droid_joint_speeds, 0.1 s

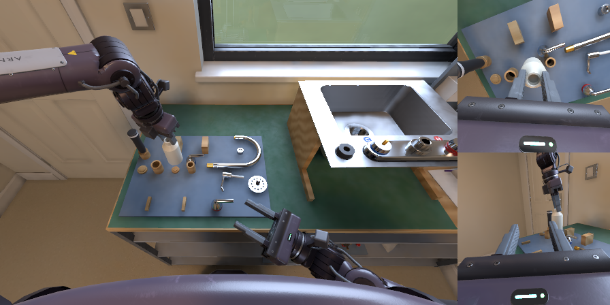R joints -25 65 -44 129 14 34 23, 290 -38 184, 46 87 19, 88 -47 0, 50. L joints 111 44 -116 103 -66 5 124, 531 188 180, 19 -8 -98, -41 -91 -1, 25. Torso joints 763. Base. Head 0 53. Camera 128 0 646, 60 0 -80, 0 -100 0

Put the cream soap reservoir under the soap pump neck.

[0.00, 0.00, 0.00, 0.00, 0.00, 0.00, 0.01, 0.55, 0.03, -0.16, 0.24, 0.54, -0.17, -0.07, 0.50, 1.00, 0.000, 0.000, 0.000, 0.00, 0.00, 0.00]
